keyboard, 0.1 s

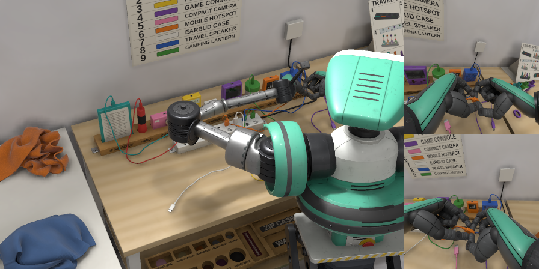R 358 1186 1502, -64 75 -19, -28 0 96, 0, tips 17 36 106, 20 54 107, 6 45 63, -10 43 56, -22 42 51. L 350 1160 1496, 70 65 29, 41 -3 -91, 6, tips 15 -32 125, 15 -63 126, 6 -44 74, -10 -41 66, -21 -39 59. Base. Camera 1324, 0 67 74, 100 -1 0

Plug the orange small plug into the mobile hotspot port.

L> x6 thumb 0 -3 0 index 1 2 0
